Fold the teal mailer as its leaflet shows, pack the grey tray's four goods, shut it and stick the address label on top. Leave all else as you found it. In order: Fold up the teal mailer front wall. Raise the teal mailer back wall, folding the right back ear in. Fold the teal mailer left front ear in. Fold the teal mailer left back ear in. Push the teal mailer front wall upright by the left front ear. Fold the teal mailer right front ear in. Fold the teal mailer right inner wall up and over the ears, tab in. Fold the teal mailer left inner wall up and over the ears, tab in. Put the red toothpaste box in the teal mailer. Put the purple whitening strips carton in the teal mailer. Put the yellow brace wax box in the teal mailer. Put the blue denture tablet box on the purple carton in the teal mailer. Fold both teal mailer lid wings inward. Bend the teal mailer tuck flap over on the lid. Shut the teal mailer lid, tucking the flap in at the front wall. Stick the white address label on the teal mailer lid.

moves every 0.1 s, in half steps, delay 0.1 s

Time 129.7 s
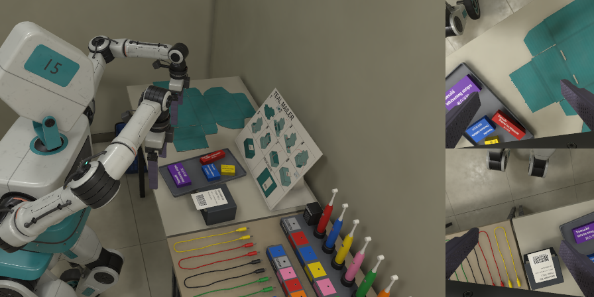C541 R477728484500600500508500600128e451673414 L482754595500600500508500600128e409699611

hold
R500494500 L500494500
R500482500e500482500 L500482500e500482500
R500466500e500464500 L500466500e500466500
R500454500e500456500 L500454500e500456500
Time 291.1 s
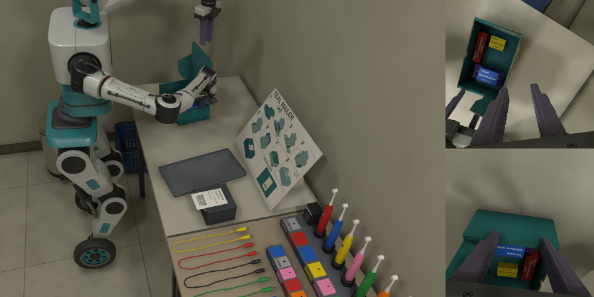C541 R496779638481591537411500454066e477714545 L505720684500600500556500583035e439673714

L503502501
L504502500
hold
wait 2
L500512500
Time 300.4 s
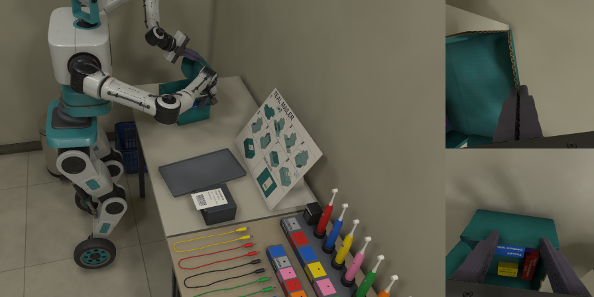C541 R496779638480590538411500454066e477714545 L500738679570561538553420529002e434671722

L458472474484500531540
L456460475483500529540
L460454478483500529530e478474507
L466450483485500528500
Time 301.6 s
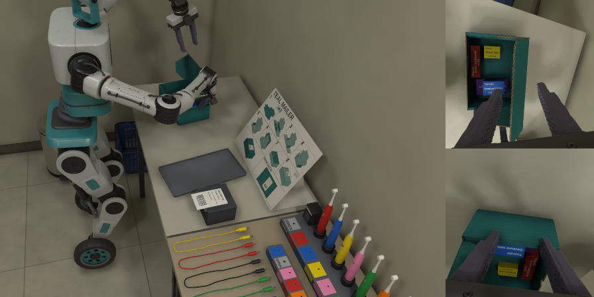C541 R496779638480590538411500454066e477714545 L489722675518598513571478567056e431668724

L519502516484476517500
L519500516484476517500
L519500516484476517500
L514502510490486511500
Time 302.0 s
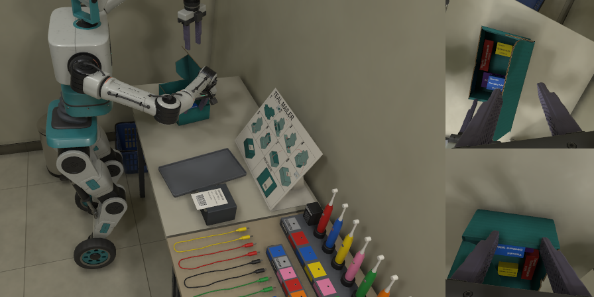C541 R496779638480590538411500454066e477714545 L492721679503600503559496580056e434671723

L507504503498496504500
L503502501
hold
hold
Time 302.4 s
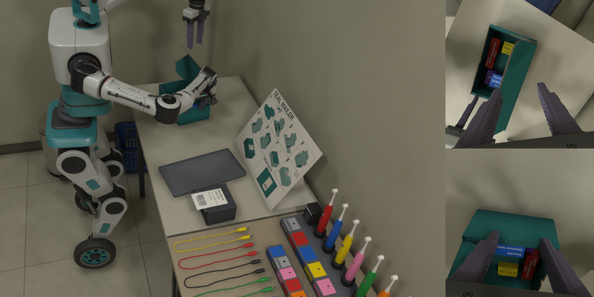C541 R496779638480590538411500454066e477714545 L493721679500600500556500583056e434672722

hold
L505522504500500500510e497502507
L504540507500500500522e495512515
L500546507e496516517
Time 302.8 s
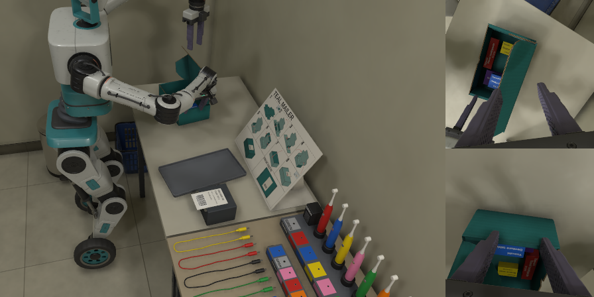C541 R496779638480590538411500454066e477714546 L493725680500600500556500583066e434673723

L496542505500500500526
L491544501
L489548502500498500515
L491554508
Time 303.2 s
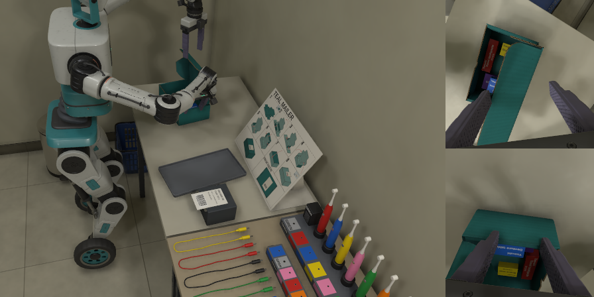C541 R496779638480590538411500454066e477714546 L491734680500600500556500583108e433676727

L495554508501500502500
L500538507
hold
hold
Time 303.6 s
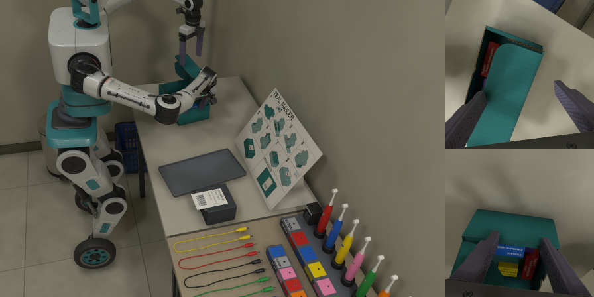C541 R496779638480590538411500454066e477714546 L489741681499600500556501583108e433680729

hold
L499524503502500499493
L494542499502500499478
L489542493508504495500e498502504
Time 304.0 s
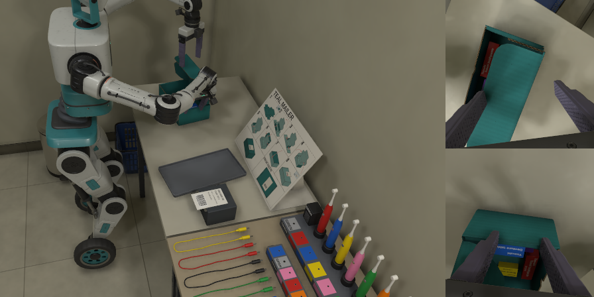C541 R496779638480590538411500454066e477714546 L488745680500600499556500583096e433681730

L483532484515508490479
L477528479514506492500
L475532478505504497494
L476534477497502502500
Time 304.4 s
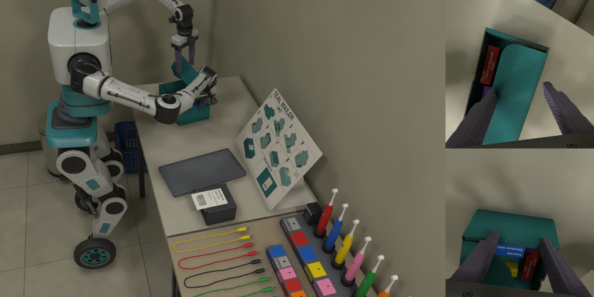C541 R496779638480590538411500454066e477714546 L483751676505600507560492580069e433681730

L478536480495500503500
L482540483498500501500
L484542486505500497497
L488542489514498492500
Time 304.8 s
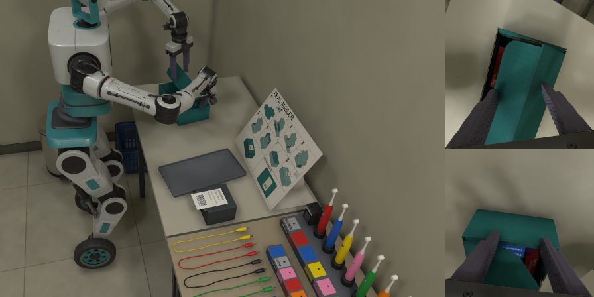C541 R496779638480590538411500454066e477714546 L477758672505600506560492579067e434684730

L491542494518496487500e516492473
L498540497516494488500
L502536499514494492507
L503536501
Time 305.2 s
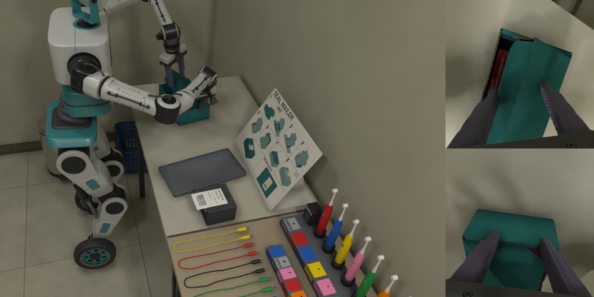C541 R496779638480590538411500454066e477714546 L475766670513597518557478579067e437683725

L502536499501500497500
L499536498492504503500
L496532498485508510500
L500522500488506507497
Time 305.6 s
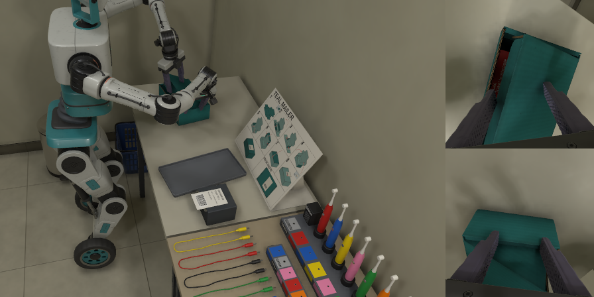C541 R496779638480590538411500454066e477714546 L474772670511598515560482578075e437687726

hold
L507508503497500502500
hold
hold
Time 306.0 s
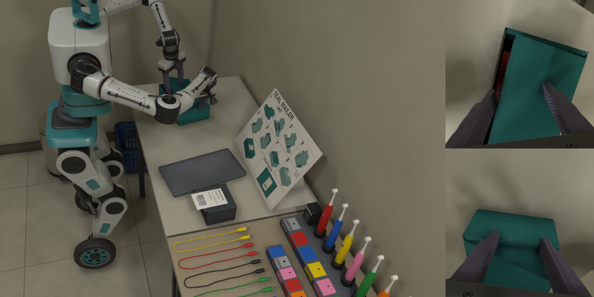C541 R496779638480590538411500454066e477714546 L473773670510599513561484577073e437688727

hold
hold
L501506494493512507504
L495508489485526514508
L494508483482532516500
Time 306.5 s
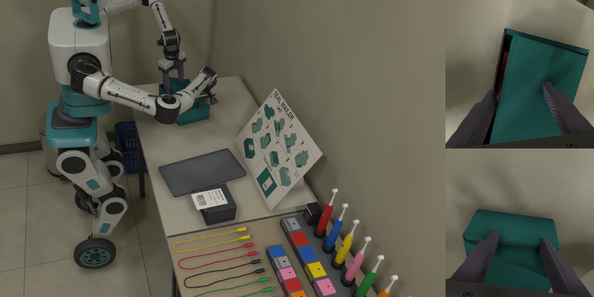C541 R496779638480590538411500454066e477714546 L472773669506600508569490572073e436689729

L491510482483530515513
L485518483487520510500
L482530486493510504503e501514502
L485536491497504502500e503512498
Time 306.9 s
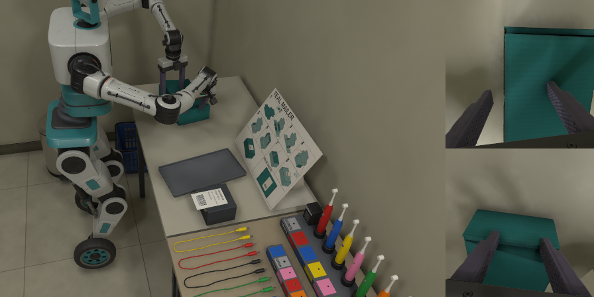C541 R496779638480590538411500454066e477714545 L469776666499600500579501561090e436693730

L491534494498502504500
L496520498
L498512497
hold
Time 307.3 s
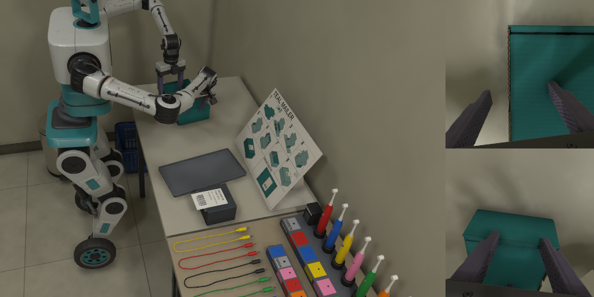C541 R496779638480590538411500454066e477714546 L468780665500600500580500560090e436694730

hold
R501484494e501478494 L499472498
R502444487495502496503 L500436504496502505481
R502428468500502493500 L509426530497504502500
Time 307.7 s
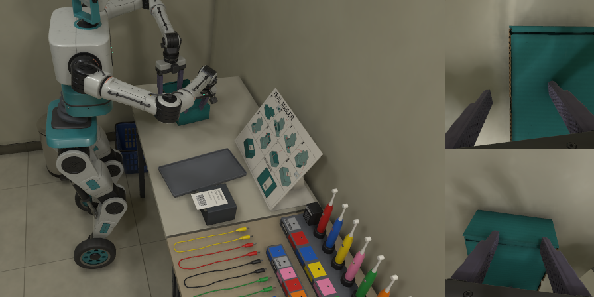C541 R496774637481591536411500454066e478710544 L468773665498600499580502560089e435691731

R501448438503502489505 L512442556500506500460
R504472415505502485500 L518462574500508500460
R505486402504504483500 L523476582502510499460e459492540
R504490396504504483500 L522482585502510499460e462492533
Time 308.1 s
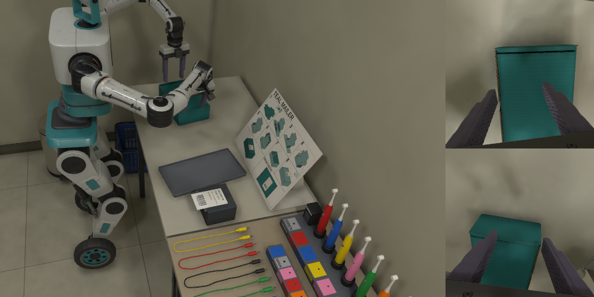C541 R497766620492592539411511457071e469707526 L472764680499600499584502555051e426688740

R504490396504502483505 L522480585502510499460
R504492396502502485500 L522480588502510499460
R504492396502504485503 L520484582503508498460
R504492396504504483500 L512490549502506499472
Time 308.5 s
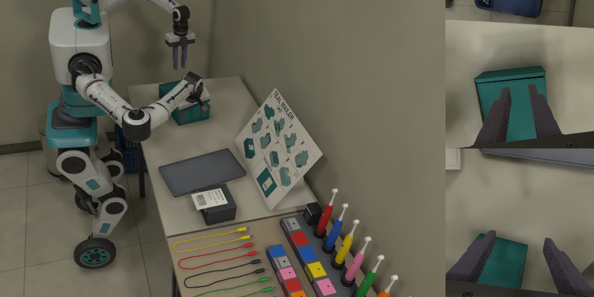C541 R497764597505591542412524460079e452706507 L477759699500600500587501549009e419688746

R504492396504504483500 L505496516
R504490396505504485500
R504490396503502486505
R504490396502502485500
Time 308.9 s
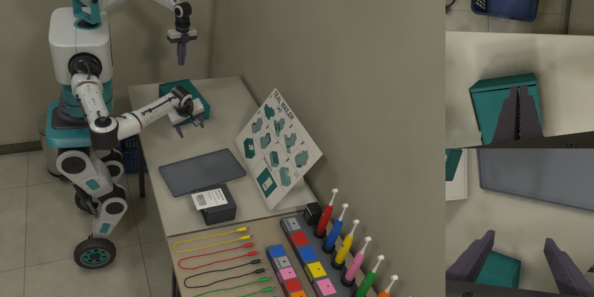C541 R498762574517588545414536463084e430703494 L478759701500600500588501548000e418688747

R504490396504504483503
R504490396504504483500e407492480
R504490396504504483500e415498489 Le500498500
R505488395504504483500e423498494
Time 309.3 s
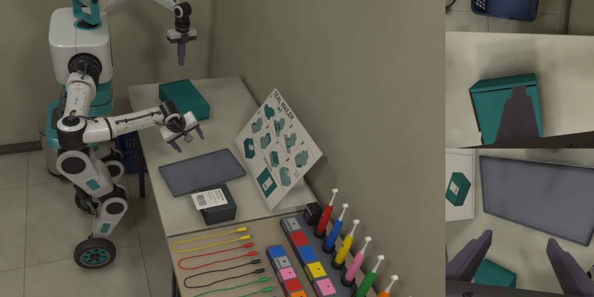C541 R498759551530583547419548467087e409701490 L477759701500600500588501548000e418688746

R505488395504504483505e432500497
R504490396504504483500
R504488396504504483503
R503490395504504483500
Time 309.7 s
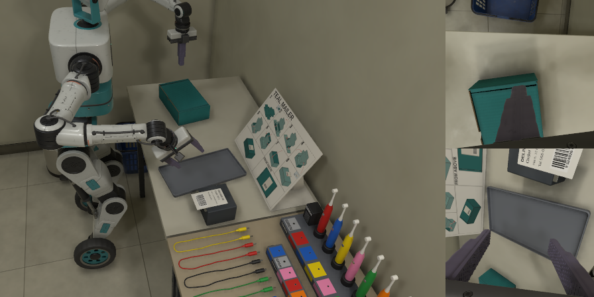C541 R499756528542577548425559471095e396702490 L477759701500600500588500548000e418688746

R504488396504504483500
R504488396502504485500
R504488396501502483505
R503488395503504482500
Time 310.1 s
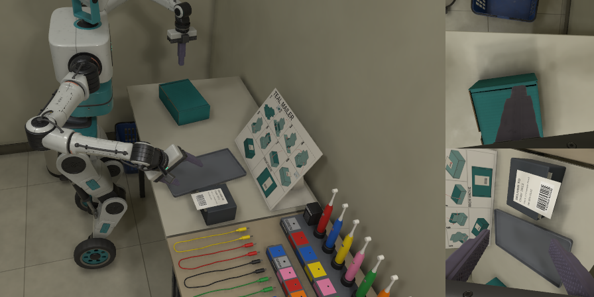C541 R500753505552570549432569474100e392705491 L477759701500600500588500548000e418688747

R503488402504504483500
R502494442
R501500483
R502500499
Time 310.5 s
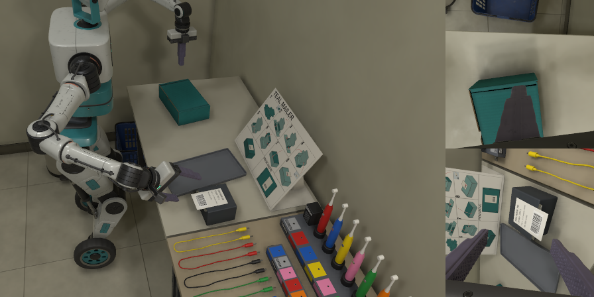C541 R500752492558564550437574477100e393707490 L478759701500600500588500548000e418688746

hold
hold
hold
L499500498
L497498499
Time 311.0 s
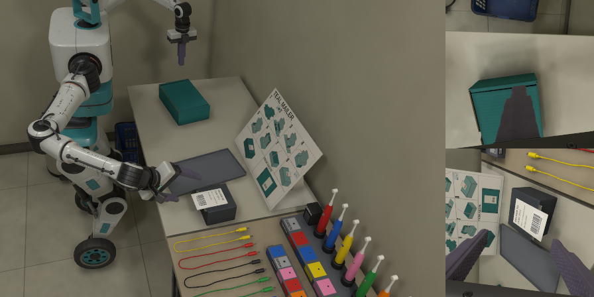C541 R500752492558565549437574477100e393707490 L477759701500600500588500548000e418688746

L497498499
hold
hold
R502532503502500492478
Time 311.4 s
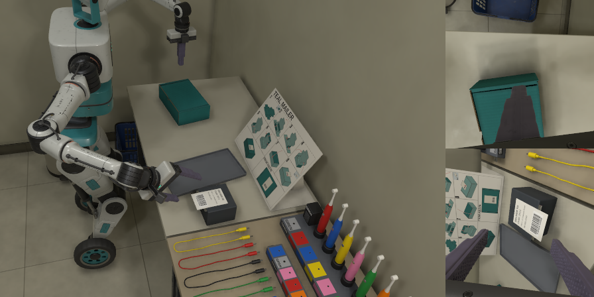C541 R500752492558565549437574477100e393707490 L477759701500600500588500548000e418688747

R506564506505500485460e489534505
R509576506508500483460e495556508
R510574508508500483460e496568512
R512566511505500485460e498570515
